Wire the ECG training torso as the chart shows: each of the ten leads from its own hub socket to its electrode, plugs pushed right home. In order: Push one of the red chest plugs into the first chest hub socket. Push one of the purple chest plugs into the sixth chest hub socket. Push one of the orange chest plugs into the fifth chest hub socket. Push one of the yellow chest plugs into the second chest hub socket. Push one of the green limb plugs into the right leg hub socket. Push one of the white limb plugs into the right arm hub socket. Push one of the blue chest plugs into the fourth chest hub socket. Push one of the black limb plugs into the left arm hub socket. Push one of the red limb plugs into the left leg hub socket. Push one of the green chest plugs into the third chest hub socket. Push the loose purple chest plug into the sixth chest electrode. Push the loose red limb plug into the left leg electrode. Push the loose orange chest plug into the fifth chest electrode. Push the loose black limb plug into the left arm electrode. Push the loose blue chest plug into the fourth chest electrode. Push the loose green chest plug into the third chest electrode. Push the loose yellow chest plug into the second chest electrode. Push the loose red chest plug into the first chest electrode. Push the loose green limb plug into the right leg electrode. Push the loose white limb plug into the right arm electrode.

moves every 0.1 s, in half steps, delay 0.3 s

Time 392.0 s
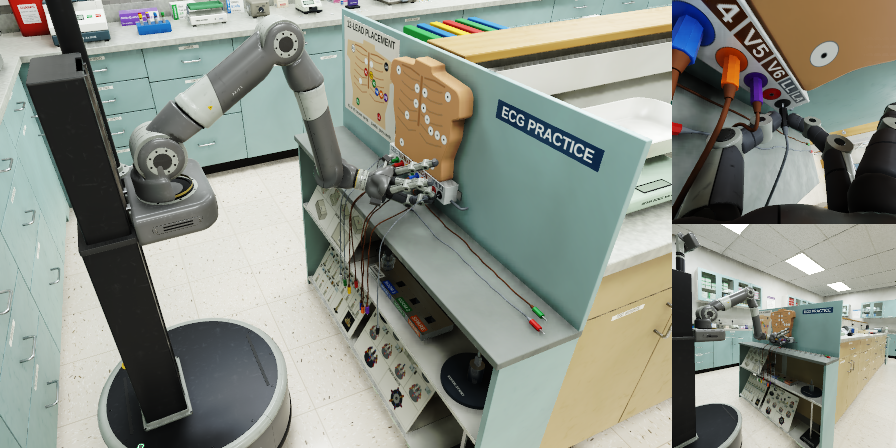C534 R557678552596517479504415448005t500485675i530626656m500514676r470626655e462572556

R514500506
R515498508
R518498509501500497500
R521498509
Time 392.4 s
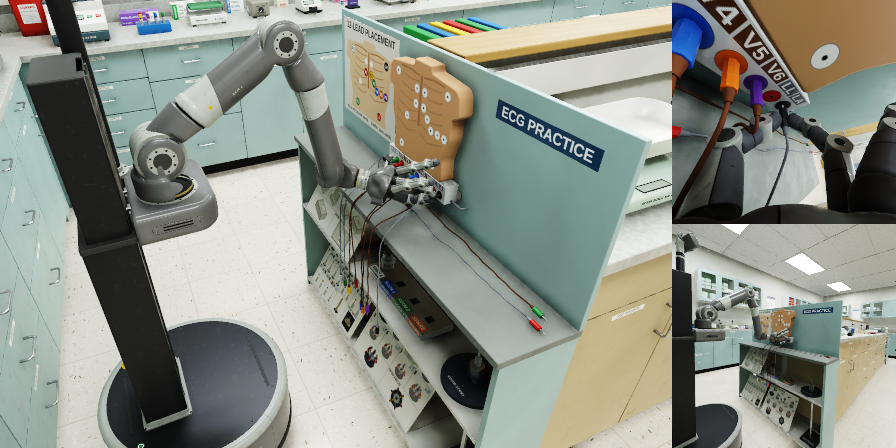C534 R558678552596517479504415448005t500485675i530626656m500514676r470626655e462572557

R519498510
Rr500500501
hold
Rr500500501
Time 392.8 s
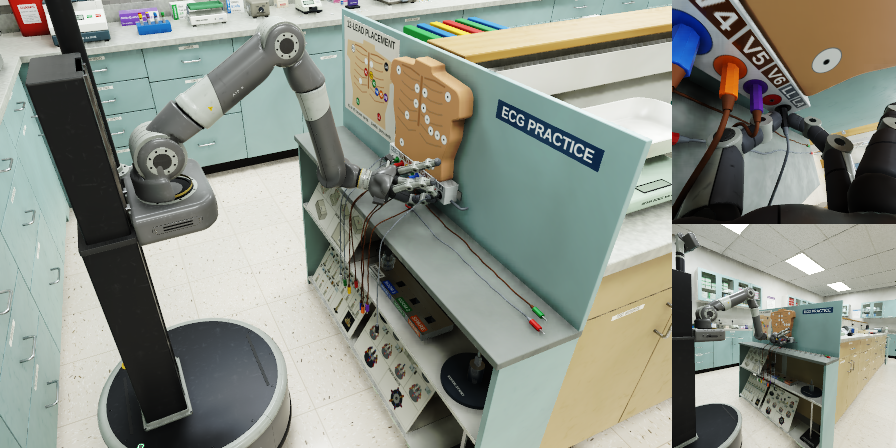C534 R559678553596517479503415448005t500486674i530626656m500514676r470626655e463573557

hold
hold
R512498505t500489502i500499501m500508502r500499500
R509498504t500487502m500510502
